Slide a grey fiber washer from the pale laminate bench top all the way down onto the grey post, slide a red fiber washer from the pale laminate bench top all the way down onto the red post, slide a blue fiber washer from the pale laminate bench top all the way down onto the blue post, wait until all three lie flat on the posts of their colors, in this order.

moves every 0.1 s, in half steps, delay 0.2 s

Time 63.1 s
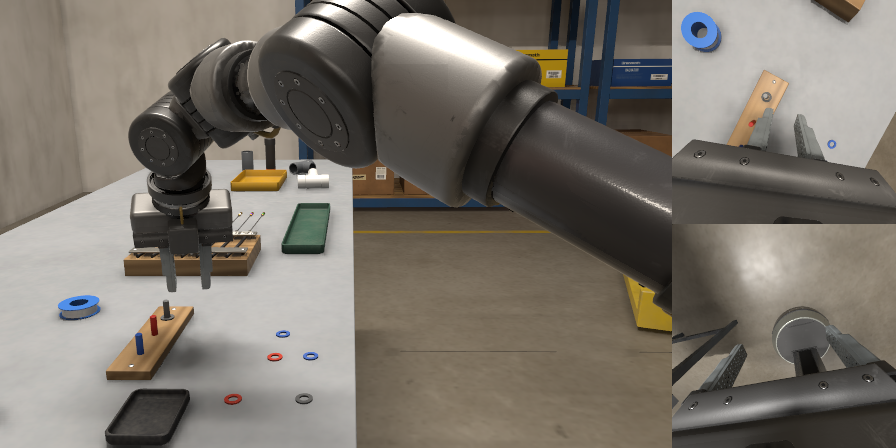C515 R624551390500600500600500497110e676465346 L453566421491593537597500523031e502499345

L600516444
L587534449
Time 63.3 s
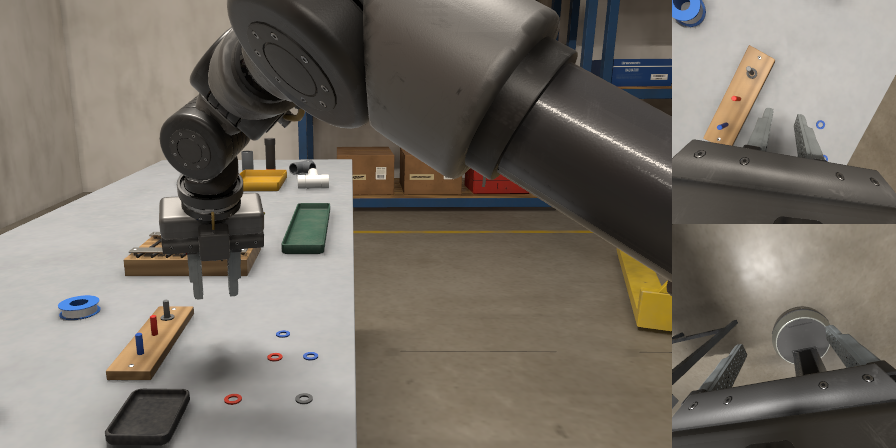C515 R623551390500600500600500497110e676465346 L463566415491592537597500523031e499492334

L559548466
L530554483
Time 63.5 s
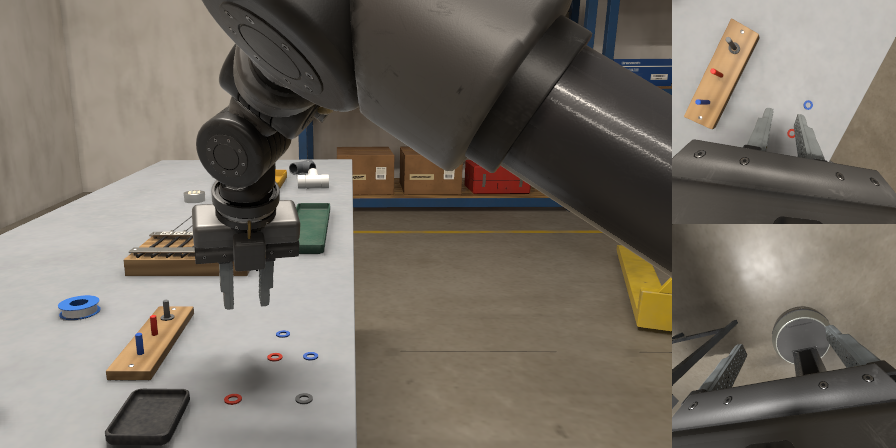C515 R624551390500600500600500497110e676465346 L473567409491592537597501523031e497489325

L509538496
hold
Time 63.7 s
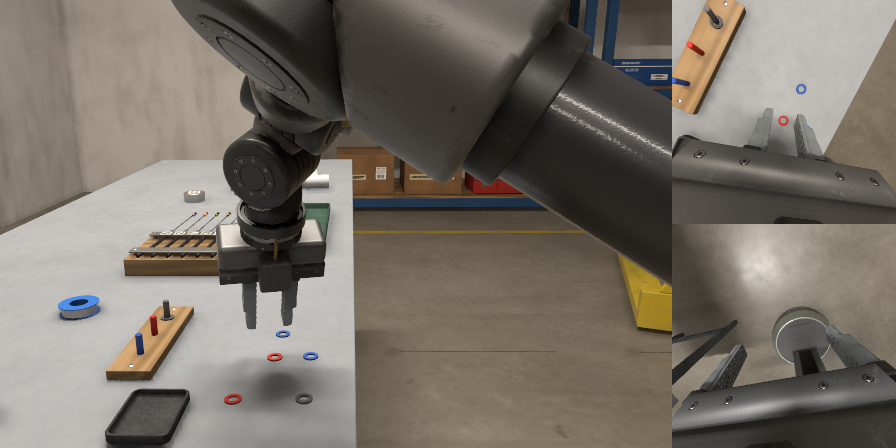C515 R624551390500600500600500497110e676465346 L478572406491593537597501523031e495490321

L502500499
hold
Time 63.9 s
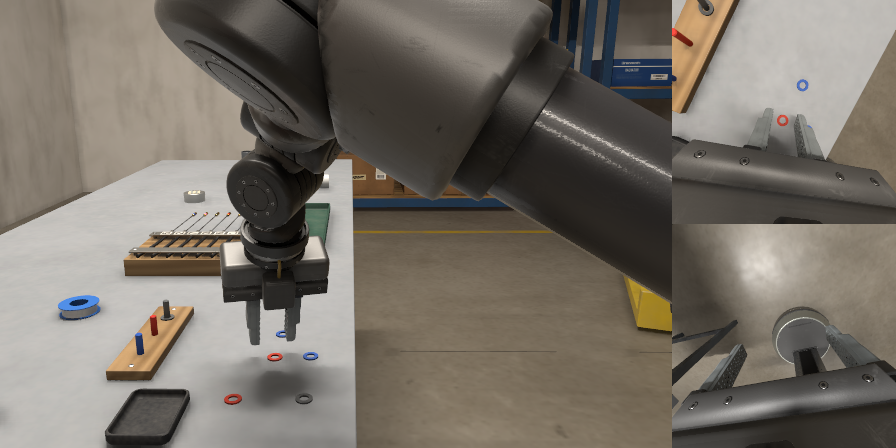C515 R623551391500600500600500497110e676465346 L479576406491593536597500523031e494492321

hold
L500512500
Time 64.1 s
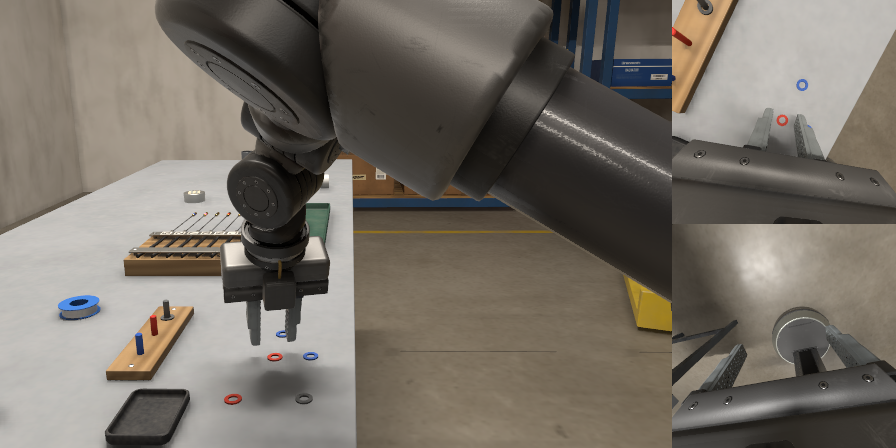C515 R623551390500600500600500497110e676465346 L479576406491593536597500523031e494492321

L500524500
L502526499
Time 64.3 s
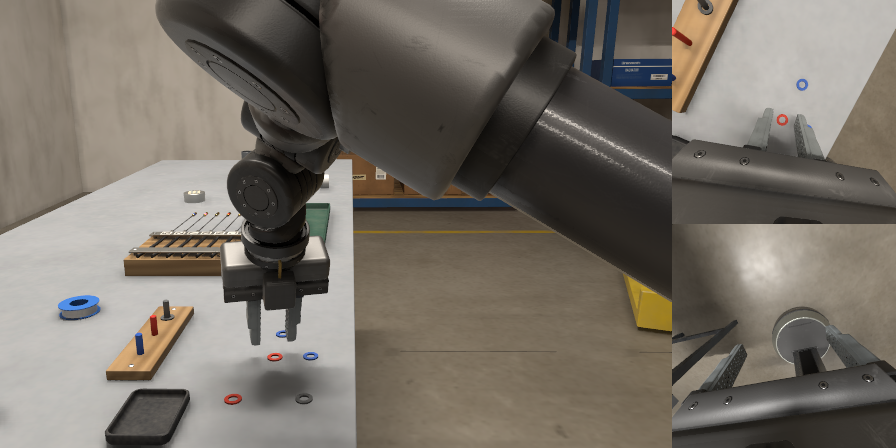C515 R623551390500600500600500497110e676465346 L479576406491593536597500523031e494492321

L500518500
L500510500
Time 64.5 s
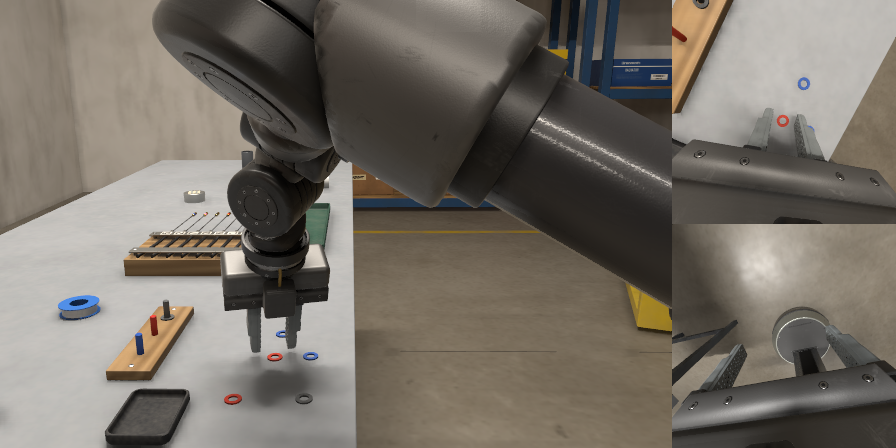C515 R623551390500600500600500497110e676465346 L479579406491593536597500523031e493493321

L500506500
hold
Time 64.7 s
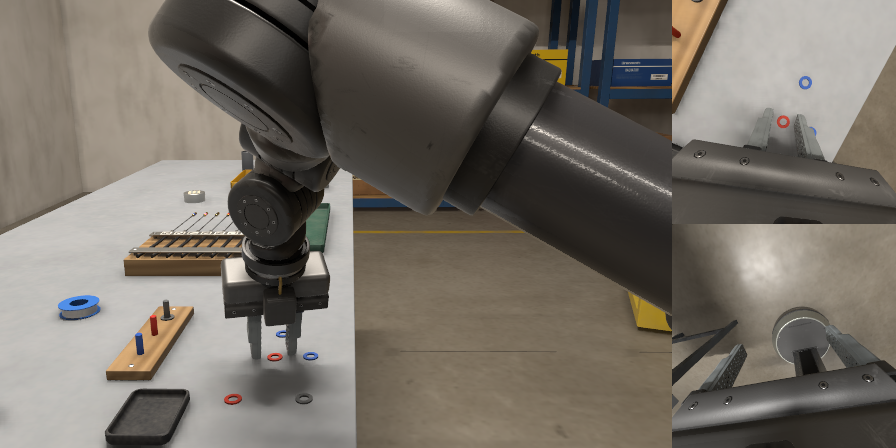C515 R623551390500600500600500497110e676465346 L479581406492593536597500523031e493494321

hold
L501502502500500500470
hold
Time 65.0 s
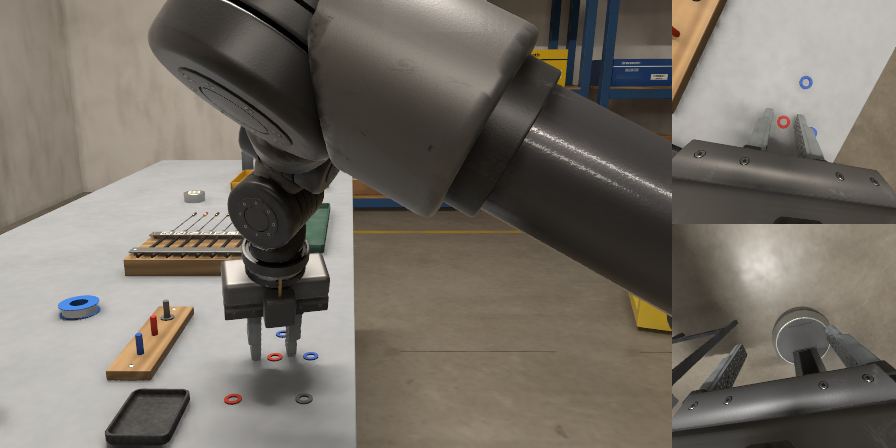C515 R623551390500600500600500497110e676465346 L479581406491593536597500523030e492495321

hold
L500502500
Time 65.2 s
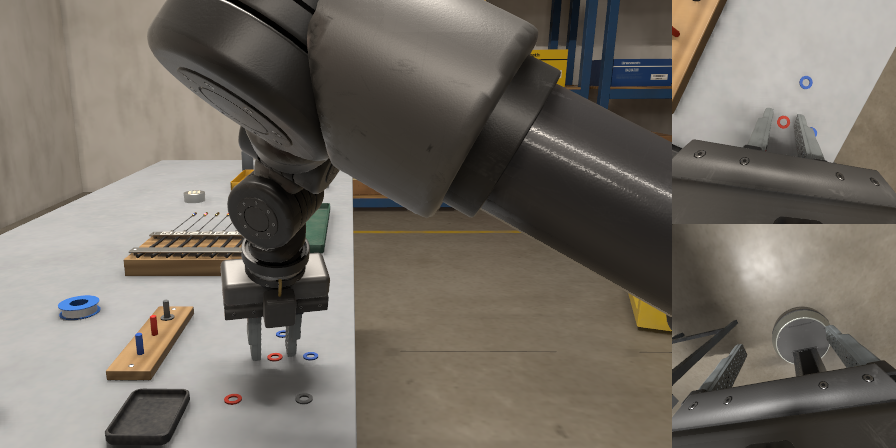C515 R623551390500600500600500497110e676465346 L479581406492593536597500523028e492495321

hold
hold
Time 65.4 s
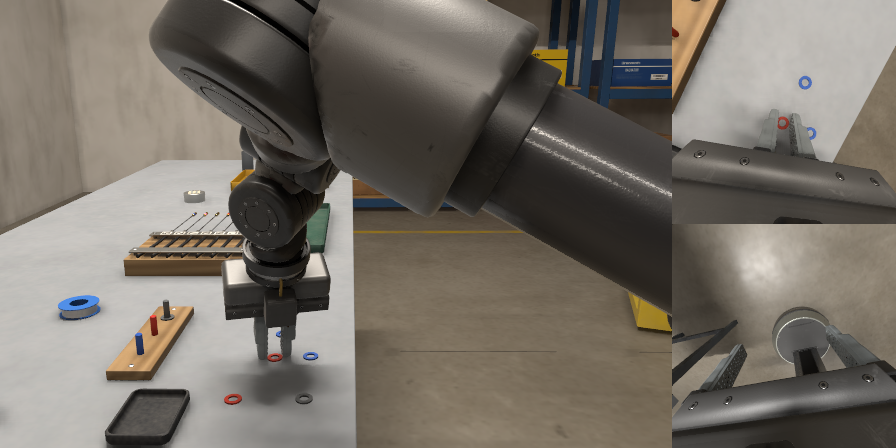C515 R624551390500600500600500497110e676465346 L479581406491593537597500523017e492495322

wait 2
L500478500
L496454500
L481426506
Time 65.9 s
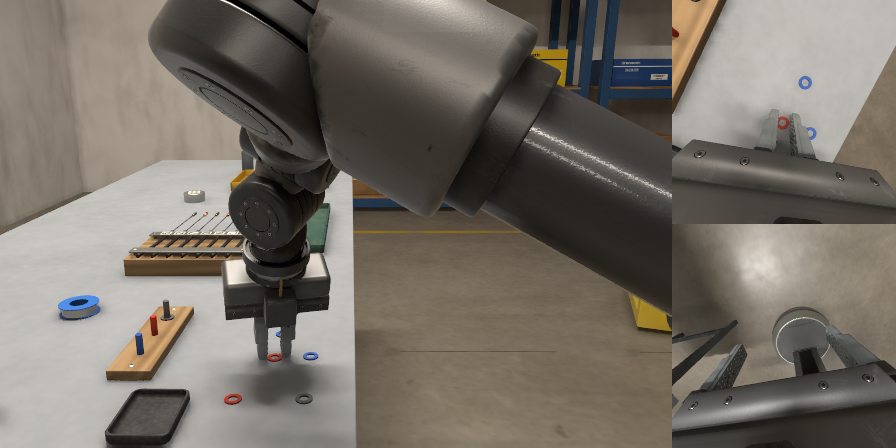C515 R623551390500600500600500497110e676465346 L479581406491593537597500523016e492495321

L458422509
L428444520
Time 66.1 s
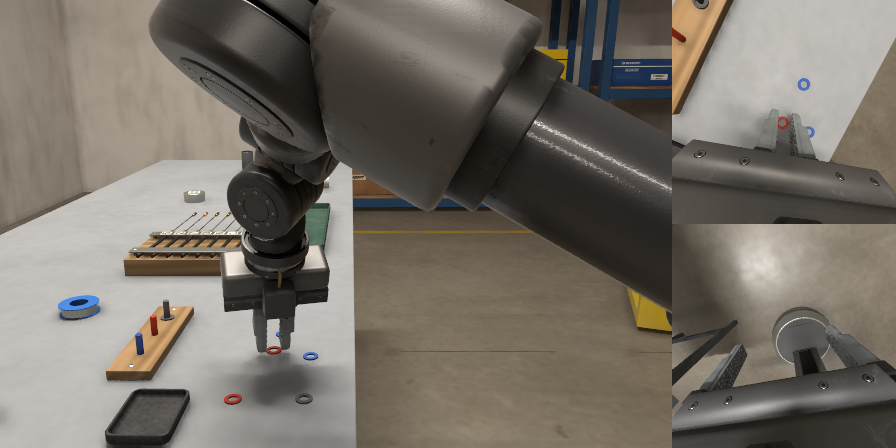C515 R623551391500600500600500497110e676465346 L479577406492593537597500523016e493493321

L403478527
L389498531
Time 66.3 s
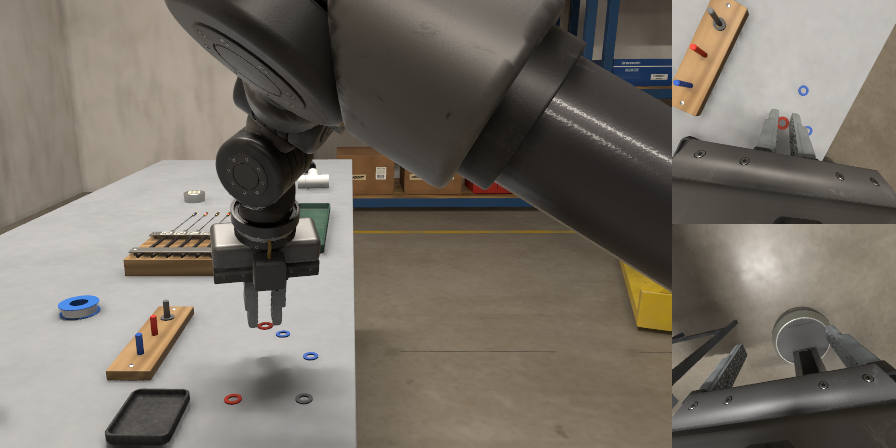C515 R624551390500600500600500497110e676465346 L475569407492593537597500523016e495490321

L387502531
L396504527
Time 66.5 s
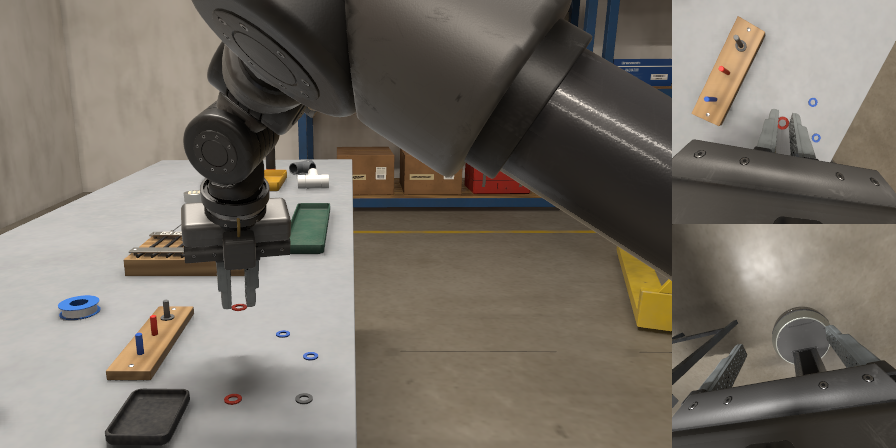C515 R624551390500600500600500497110e676465346 L466566409492593536597500523016e496490325

L410508524
L437520516
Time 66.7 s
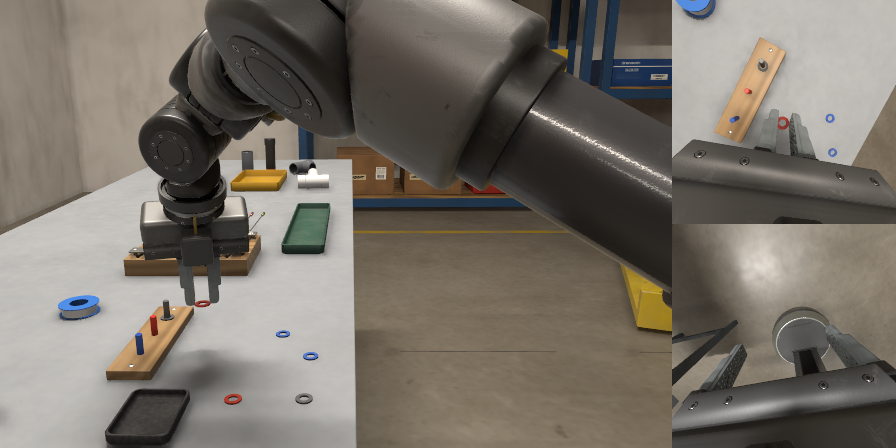C515 R623551391500600500600500497110e676465346 L455566412492593536597499523016e497494333

L463528510
L486520504
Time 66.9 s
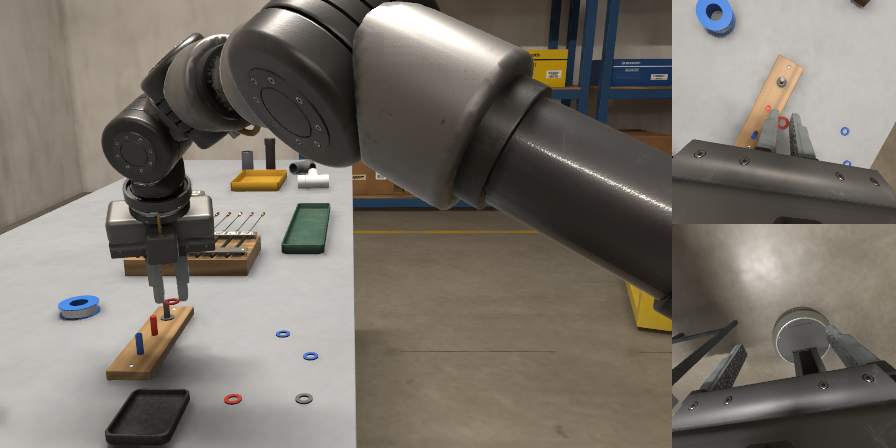C515 R623551390500600500600500497110e676465346 L445567415492593536597499523016e498500341

hold
L502498499
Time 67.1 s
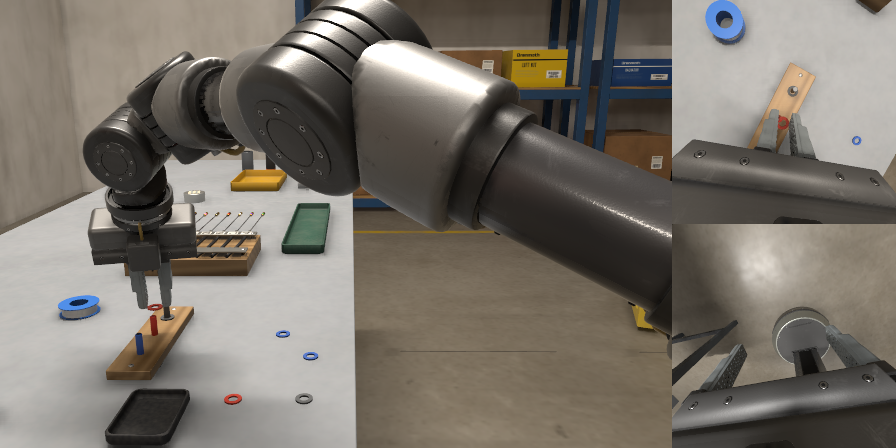C515 R623551391500600500600500497110e676465346 L441570416492593536597500523016e498504344

hold
hold
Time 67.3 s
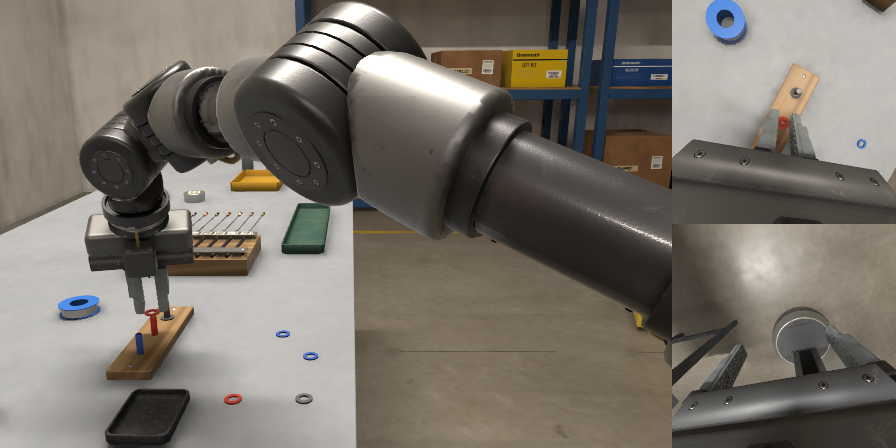C515 R623551390500600500600500497110e676465346 L440571416491593536597500523016e498505344

L500508500
L502512499
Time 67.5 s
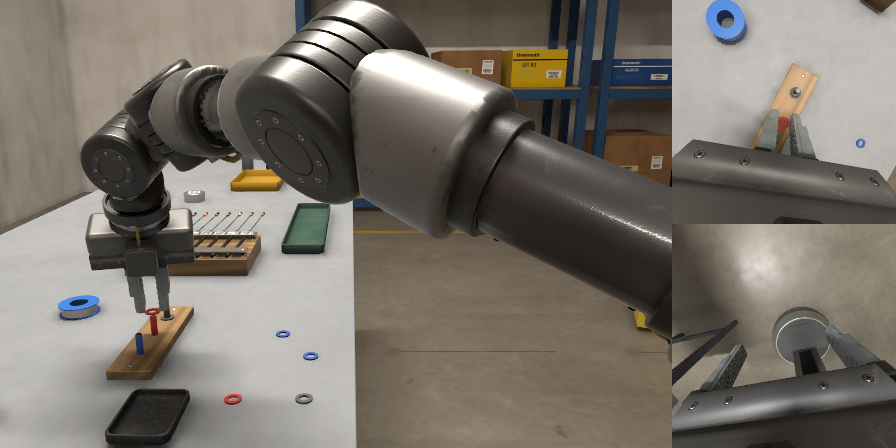C515 R624551390500600500600500497110e676465346 L441570416491593536597500523016e498505344

L502520499
L502524499
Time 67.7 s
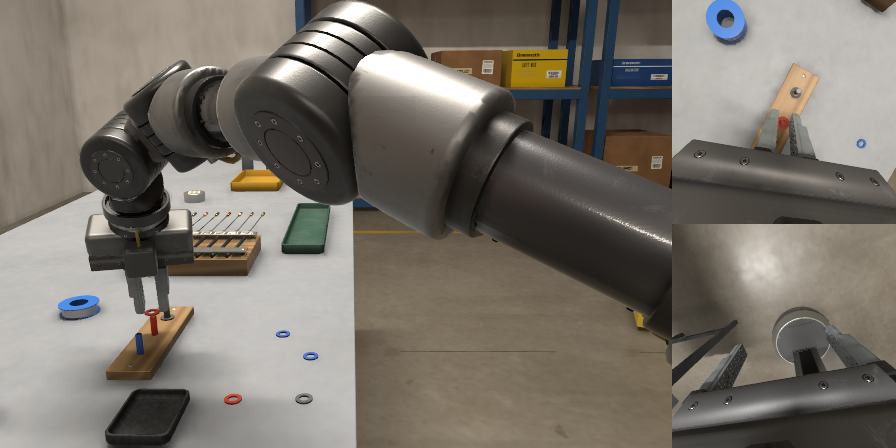C515 R623551390500600500600500497110e676465346 L440571416491593536597500523016e498505344

L499528498
L500524500
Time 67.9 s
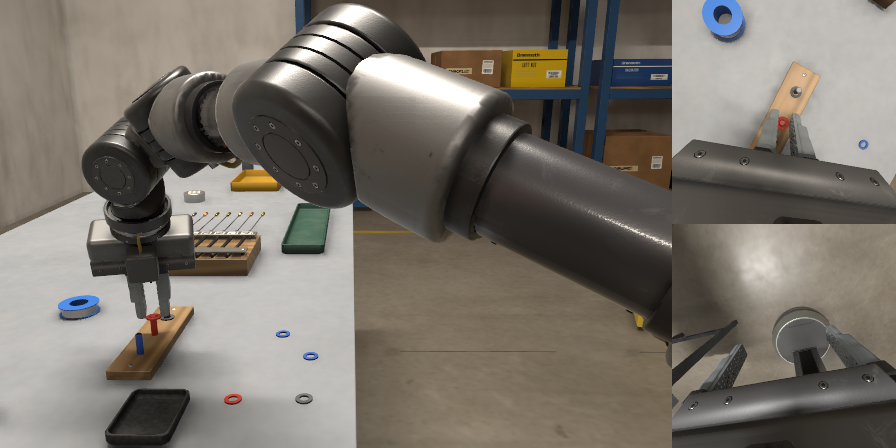C515 R623551390500600500600500497110e676465346 L441573416491593536597500523016e497506344

L500516500
L502508499500500500515
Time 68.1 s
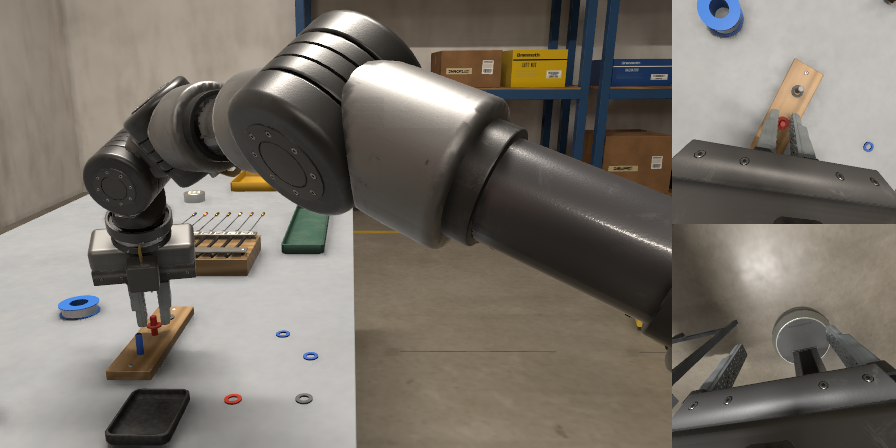C515 R623551390500600500600500497110e676465346 L441576416491593536597500523016e497507344

L502502499500500500514
L500500500
